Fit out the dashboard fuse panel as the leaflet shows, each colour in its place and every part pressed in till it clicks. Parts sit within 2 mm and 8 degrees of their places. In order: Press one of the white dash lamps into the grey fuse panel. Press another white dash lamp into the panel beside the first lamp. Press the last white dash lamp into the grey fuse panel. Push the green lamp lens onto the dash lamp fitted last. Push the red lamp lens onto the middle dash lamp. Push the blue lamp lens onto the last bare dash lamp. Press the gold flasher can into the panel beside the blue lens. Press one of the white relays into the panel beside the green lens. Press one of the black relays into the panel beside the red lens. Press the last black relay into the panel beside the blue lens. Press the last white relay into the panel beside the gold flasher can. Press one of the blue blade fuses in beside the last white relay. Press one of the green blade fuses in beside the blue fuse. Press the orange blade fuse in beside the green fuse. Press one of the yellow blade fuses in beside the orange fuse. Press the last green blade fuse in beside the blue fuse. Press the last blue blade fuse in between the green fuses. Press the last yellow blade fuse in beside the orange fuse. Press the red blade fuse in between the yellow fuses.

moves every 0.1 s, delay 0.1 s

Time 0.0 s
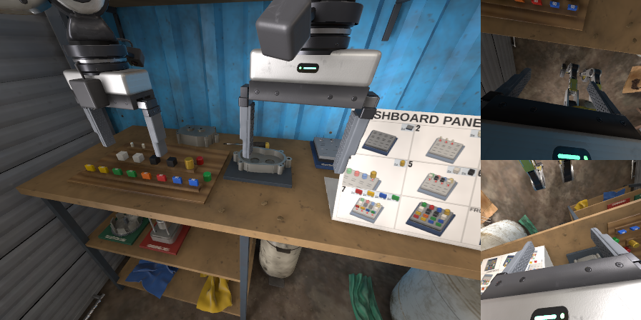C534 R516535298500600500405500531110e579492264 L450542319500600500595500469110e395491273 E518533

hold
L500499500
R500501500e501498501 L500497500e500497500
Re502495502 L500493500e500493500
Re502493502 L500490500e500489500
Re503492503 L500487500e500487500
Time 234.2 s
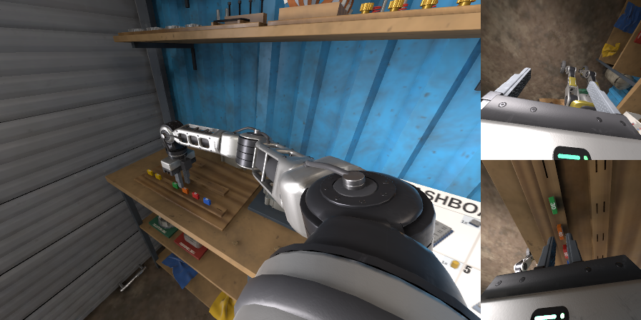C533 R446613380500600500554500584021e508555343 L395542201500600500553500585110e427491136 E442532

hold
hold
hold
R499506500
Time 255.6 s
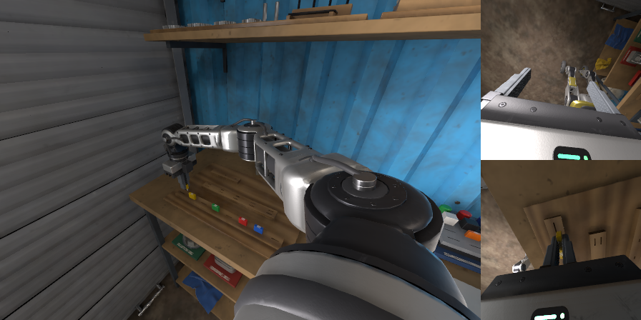C533 R448613380500600500553500585008e511548345 L395542201500600500553500585110e427491136 E442532

R553487505
R554490505
R553491505
R553492505
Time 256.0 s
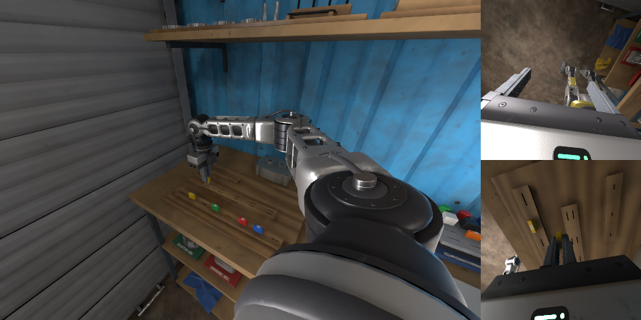C533 R470607382500600500553500585008e533544347 L395542201500600500553500585110e426491136 E442532

R554493505
R554494505500501499500
R554494504
R554495504
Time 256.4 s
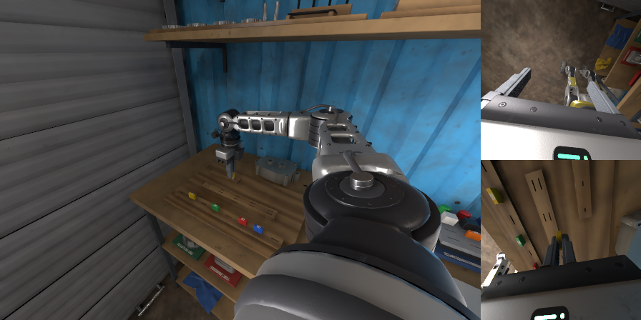C533 R494604384500600500554500584008e552540343 L395542201500600500553500585110e426491136 E442532

R554495505
R554495506
R554496505
R554496505500501500500e525492482
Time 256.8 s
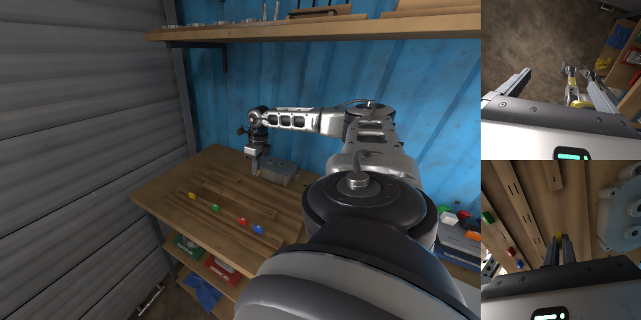C533 R521601386500600500554500584008e570534333 L395542201500600500553500585110e426491136 E442532

R554496505e524495480
R554496505
R554497505
R552497505
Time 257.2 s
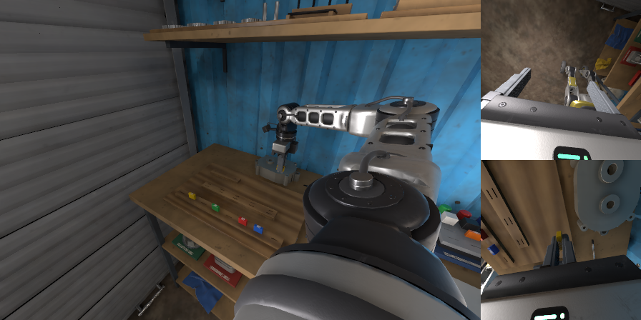C533 R541600388500600500554500584008e578532327 L395542201500600500553500585110e426491136 E442532

R543498504
R532499503
R521499502
R514499501500501500500
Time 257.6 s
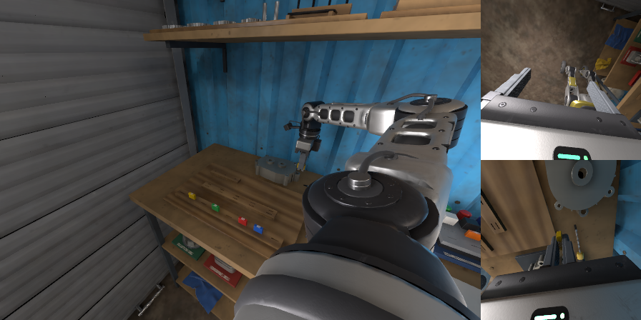C533 R561599390500600500555500584008e582530322 L395542201500600500553500585110e426491136 E442532

R508500501
hold
hold
hold
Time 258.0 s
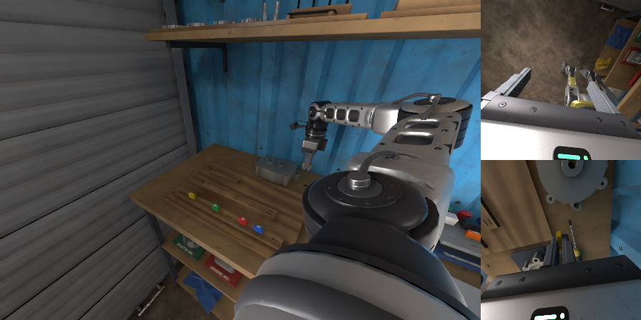C533 R564599390500600500555500583008e582530321 L395542201500600500553500585110e427491136 E442532

B499500500
B495500500
B487500500
B478500500
B468500500
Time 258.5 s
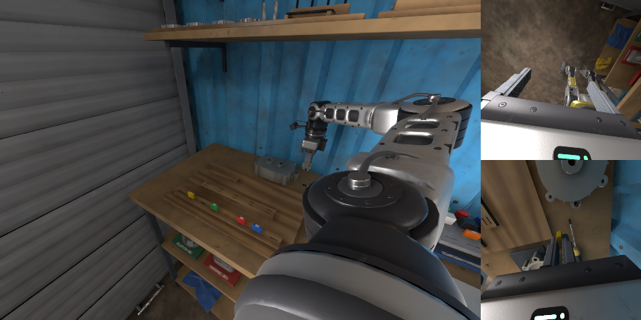C533 R564599390500600500555500583008e584530320 L395542201500600500553500585110e428491135 E442532

R501499499 B460500500
B453500500
B447500500
B442500500
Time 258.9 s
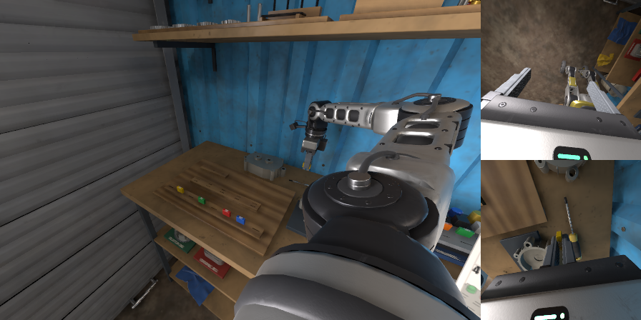C533 R564599390500600500555500583008e585530320 L395542201500600500553500585110e429491134 E442532

B437500499
B434500499
B432500500
B431500500
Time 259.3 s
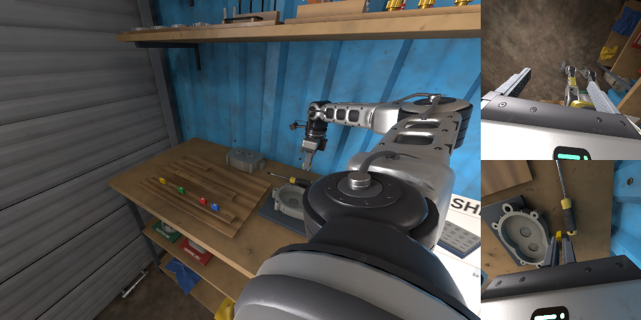C533 R564599390500600500555500583008e583530321 L395542201500600500553500585110e427491136 E442532

B432500500
B434500500
B437500500
B441500500
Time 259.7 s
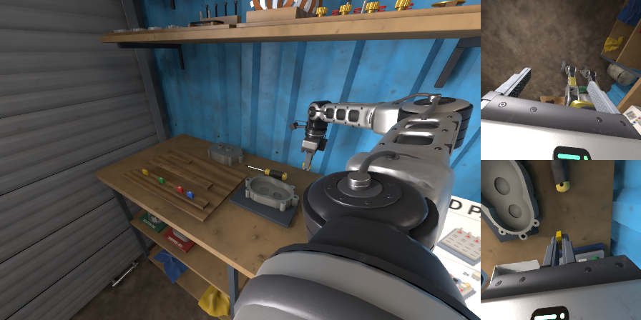C533 R564599390500600500555500583008e585530320 L395542201500600500553500585110e429491134 E442532

B447500500
B454500500
B461500500
B468500500
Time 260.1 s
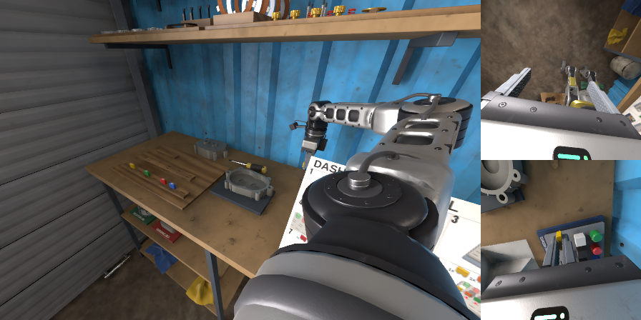C533 R564599390500600500555500583008e582530322 L395542201500600500553500585110e426491136 E442532

B477500499
B486500499
hold
hold
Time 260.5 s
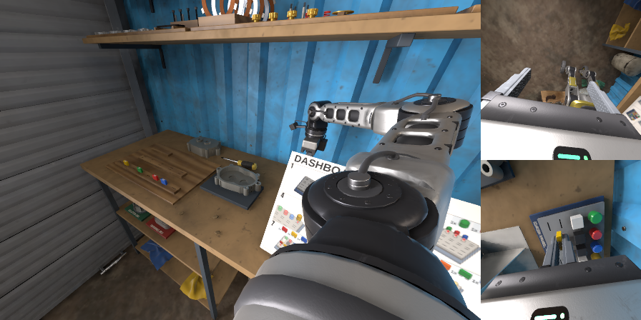C533 R564599390500600500555500583008e582530322 L395542201500600500553500585110e426491136 E442532

hold
hold
hold
R499504501
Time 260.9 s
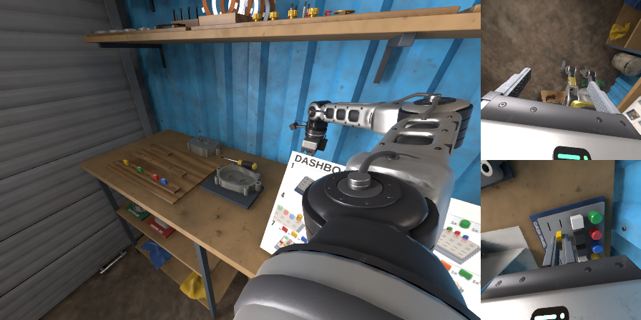C533 R564599390500600500555500583008e582530321 L395542201500600500553500585110e426491136 E442532

R498509501
R498516501500499500500
R498521501
R499519501
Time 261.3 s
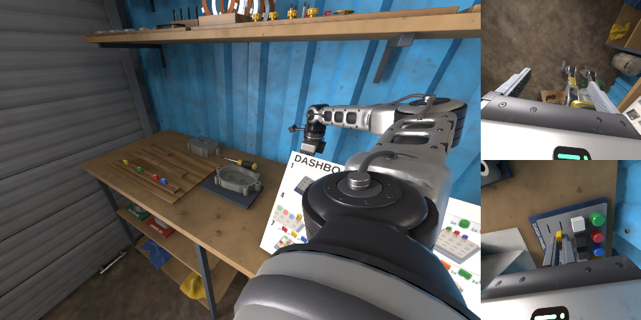C533 R564602390500600500555500584008e582530322 L395542201500600500553500585110e427491136 E442532

R500513501
R500507500
R500503500
R500502500
